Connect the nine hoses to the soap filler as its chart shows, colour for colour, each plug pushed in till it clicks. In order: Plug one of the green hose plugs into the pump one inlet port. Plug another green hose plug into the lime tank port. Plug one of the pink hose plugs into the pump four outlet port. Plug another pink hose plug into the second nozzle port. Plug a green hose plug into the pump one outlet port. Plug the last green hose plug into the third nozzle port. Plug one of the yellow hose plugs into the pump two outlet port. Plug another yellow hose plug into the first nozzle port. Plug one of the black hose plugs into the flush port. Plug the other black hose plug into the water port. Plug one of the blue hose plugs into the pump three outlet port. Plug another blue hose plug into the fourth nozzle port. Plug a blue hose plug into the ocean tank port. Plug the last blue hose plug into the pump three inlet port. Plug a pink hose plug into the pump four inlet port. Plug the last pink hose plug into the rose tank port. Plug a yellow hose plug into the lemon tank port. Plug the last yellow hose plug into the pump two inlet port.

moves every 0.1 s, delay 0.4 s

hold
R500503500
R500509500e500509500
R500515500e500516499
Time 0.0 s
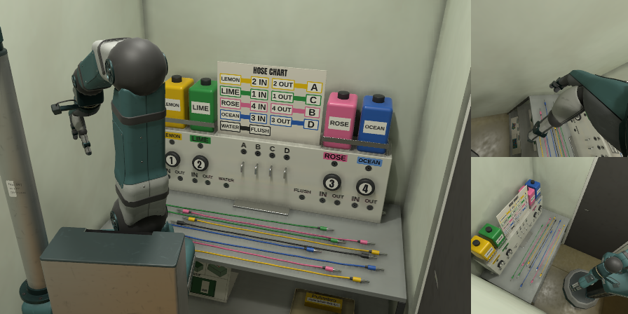C526 R399621535499600500449500586096t515488623i521606624m504606625e461542441

R500515500e501518499
R500509500e500511499
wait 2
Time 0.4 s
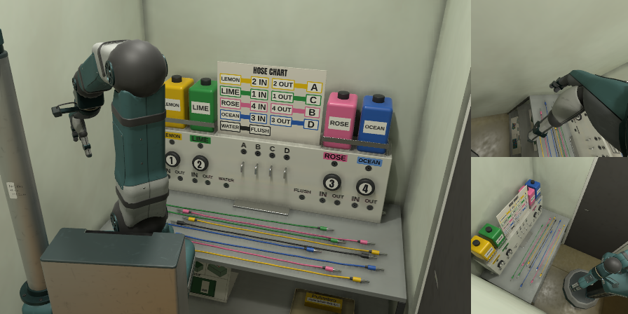C526 R399625535499600499449500586096t515488623i521606624m504606625e461545441

hold
hold
B500500498
B500500488
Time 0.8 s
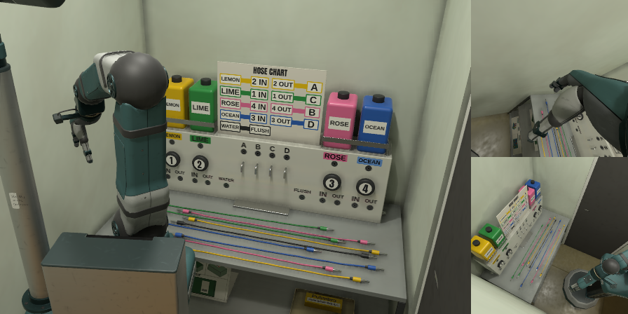C526 R399627535499600500449500586096t515488623i521606624m504606625e461548441

B500500471
R501500500 B500500454
B500500440
R501500501 B500500432
B500500429
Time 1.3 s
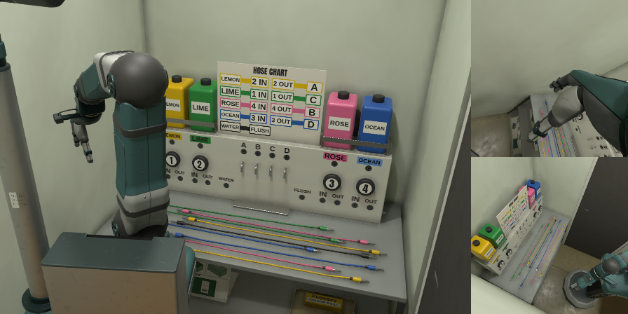C526 R401627536499600500451500587096t515488623i521606624m504606625e461548440

B500500433
B500500441
B500500455
B500500473
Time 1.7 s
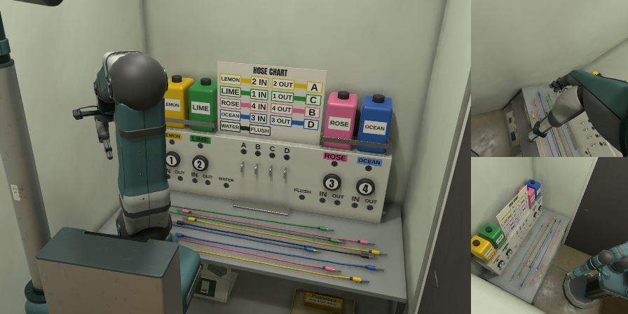C526 R418627544499600500466500594096t515488623i521606624m504606625e461548439

R500500499 B502500490
R499500499 B510500498
B523500499
B537500497
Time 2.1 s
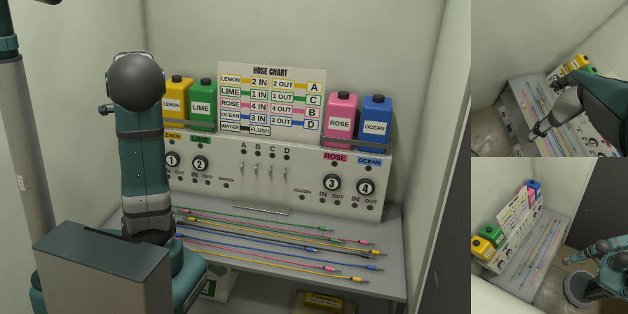C526 R435627547499600500481500598096t515488623i521606624m504606625e461548437

B549500495
B558500494
B563500493
B566499492
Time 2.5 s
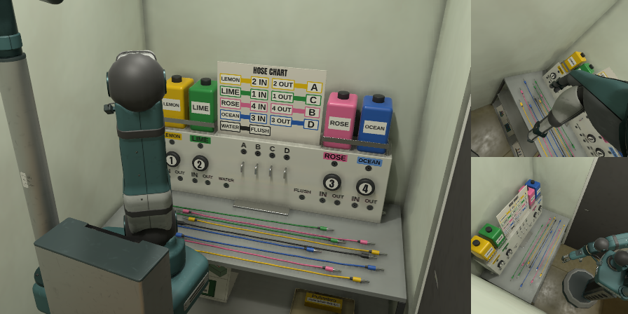C526 R438627552499600500482500598096t515488623i521606624m504606625e464548445

B565499491
B561500494
B553500496
R499499498 B543500495
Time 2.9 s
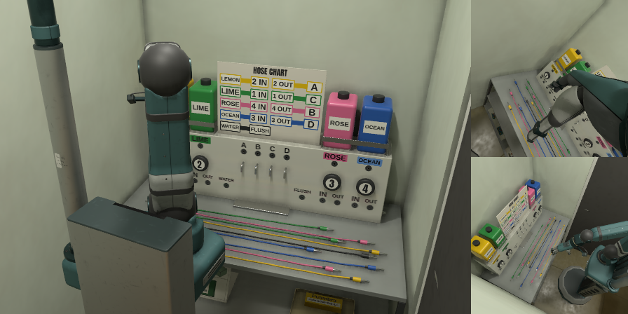C526 R450627575499600500484500599096t515488623i521606624m504606625e475548467

B530500495
B516500498
hold
hold
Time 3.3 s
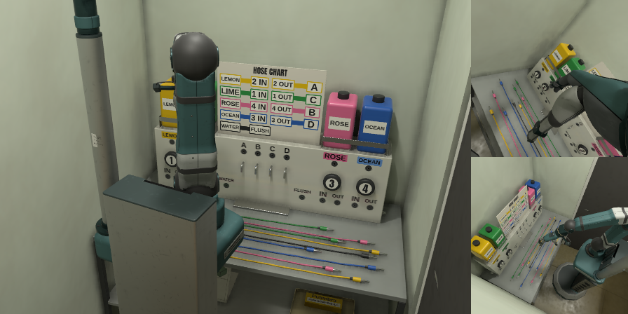C526 R463627597499600500486500599096t515488623i521606624m504606625e484548487

hold
hold
hold
hold
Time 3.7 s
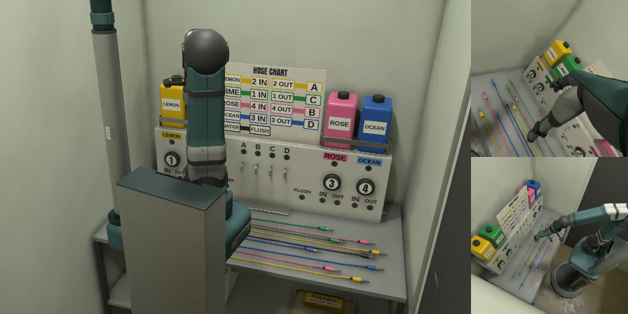C526 R466627602499600500487500599096t515488623i521606624m504606625e486548490

hold
Rm500498500
Ri498500500m500481499
Ri496500500m500456485
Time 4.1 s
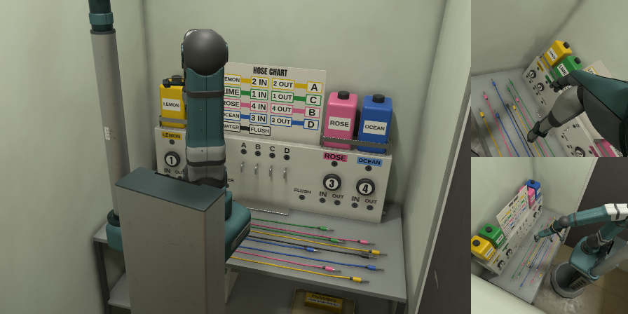C526 R466627602499600500487500599096t515488623i521606624m504606625e486548490

Ri495500500m501445462
Rm502458456
Ri498500500m502481468
Rm501495486
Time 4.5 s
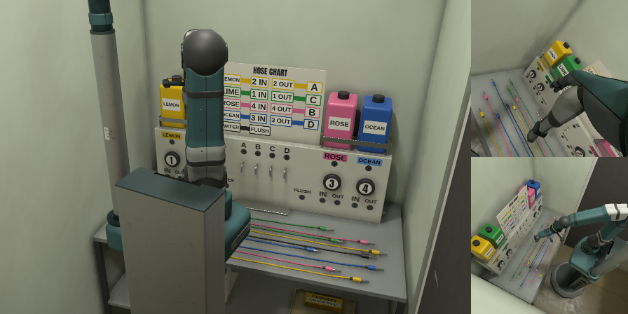C526 R466627602499600500486500599096t515488623i520606624m504595625e486548490

Rm501499493
Rt500501500i499499500m500500495
R497506504500500501500t500511501i499489501m500500497
R493516511501501502500t500514501
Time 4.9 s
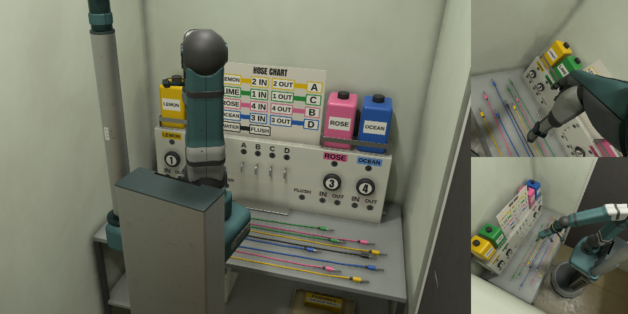C526 R466627602499600500486500599071t515488623i516604624m506544580e486548490

R489528518501502503500t500515501i500486501
R486536522501503505500t500513500i500487500
R483543526501504506500t500513500i500487500
R481548528501505507500t500513500i500488500
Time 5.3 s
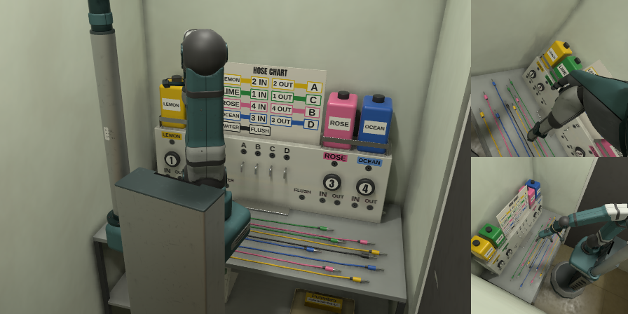C526 R465629602498600500487500599062t515494624i515598625m506544574e486547493

R479552531501505507500t500507500i501495500m500500499
R479554532502505507500t501520497i502481497m500500497
R479555531502505507500t500502500i500497500m499500500
R479555531501506508500t500503500i500494500m500500501
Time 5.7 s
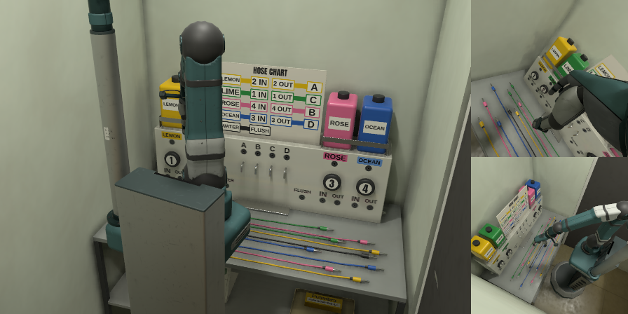C526 R459644612492600501491499600037t515511624i515582625m506544574e483546512

R479555531501506508500t499493501i499507501
R479555531501506508500
R479555531501505507500
R480554532501505507500t500499500
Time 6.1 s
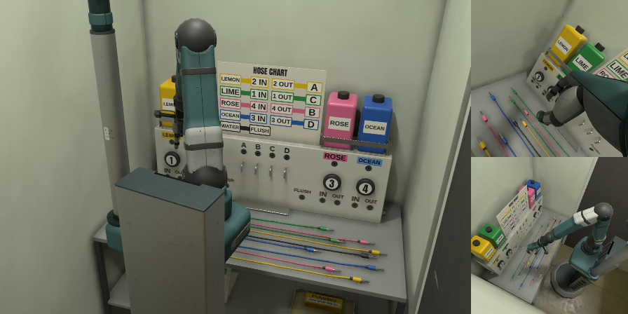C526 R450666624483598502499497600019t516523624i516571625m506543573e476553539

R480554533501505507500
R480554533501505507500
R481553532501505507500
R482552531501506507500
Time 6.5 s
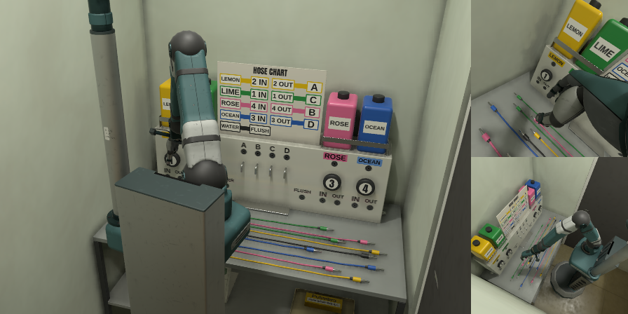C526 R440688637473596504507498600027t515518624i515576625m506544574e468568562

R484550530501505507500
R485547528501505506500
R486543525501504505500
R487539523502503505500
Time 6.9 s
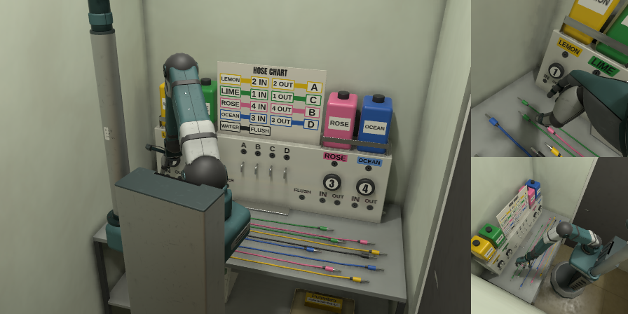C526 R432710650465593506514499599027t515518624i515576625m506544574e462589578

R489535520502503504500
R491532517501503504500
R492528514501502503500
R493525511502502503500
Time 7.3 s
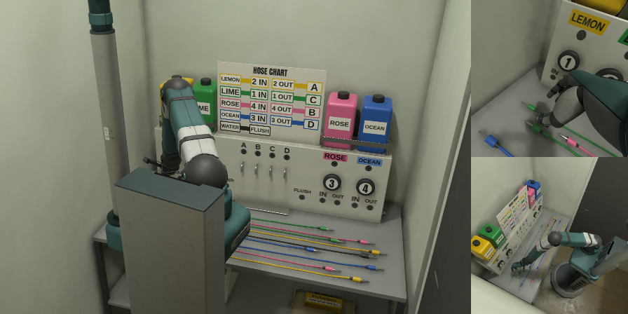C526 R425729661458590508520501598027t515518624i515576625m506544574e458609585

R495521508502502503500
R496518505
R498512502501501502500
hold
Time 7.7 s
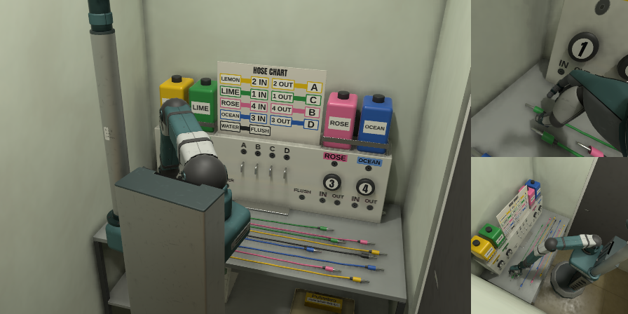C526 R420741667454588510523501597027t515518624i515576625m506544574e456624588

hold
hold
hold
R501507501t500505500i500496500
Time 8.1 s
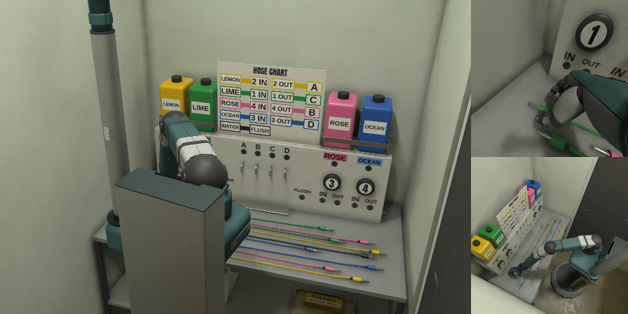C526 R418748669451587512525500597027t515518624i515576625m506544574e456631588

R502514501
R502516501t500505500i500496500
R502512501500500500500t500504500i500496500
R502508500t500504500i500496500
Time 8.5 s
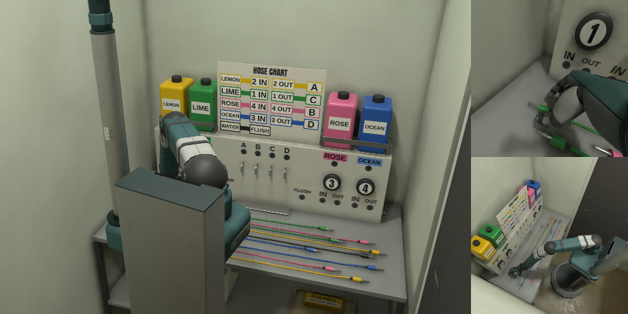C526 R418749669451586513525500597026t515519624i515575625m506544574e456632588

R501505500i500496500
R501505500t499504500i500496500
Ri500496500
Rt499505500i500496500
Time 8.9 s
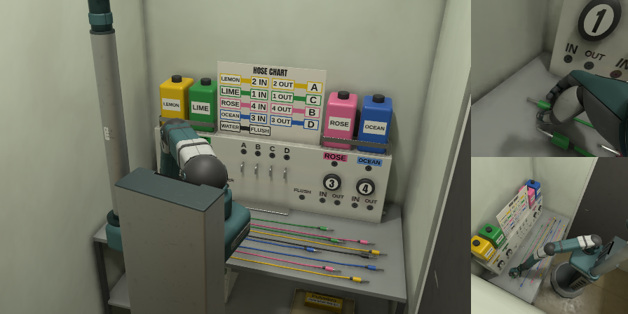C526 R419753669452587513525500597018t516524624i515570625m506544574e456637588

Rt499500500i500496500
Ri500495500
Ri500495500
Ri500495500
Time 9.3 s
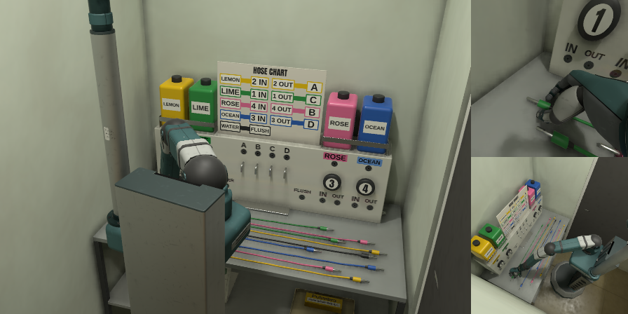C526 R419753669451587513525500597015t517525625i516566625m506544574e456637588

Ri500494500
Ri500494500
Ri501493500
Ri501492499
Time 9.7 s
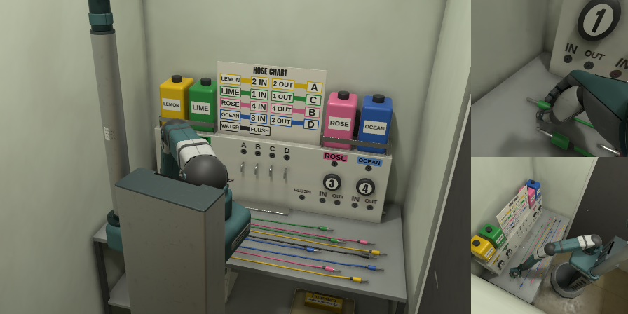C526 R419753670451586513525500597015t517524625i516562626m506544574e456637588

R500506498499500500500i501491499
Rt499512498i501487496m500500499
Rt500521494i503481491m500500497
R500505499t501528491i505476487
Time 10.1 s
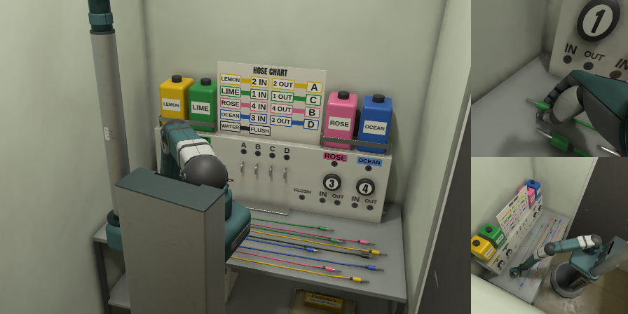C526 R419753670451586514525499597012t517524625i516558627m506544574e457637588

Rm500500497
Rt501527491m500500497
Rm500500497
Rm500500497
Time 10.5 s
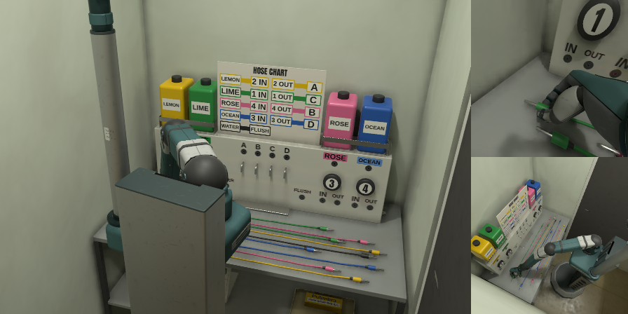C526 R419753669451586513526500597006t517527624i518551625m506544572e456637588

R502501501499502502500
R502494502498506505500m500500497
R503487504496510509500
R504484504495513511500t502520494i503482492m500500497
R504486505494514512500t502512497i502490496m500500497
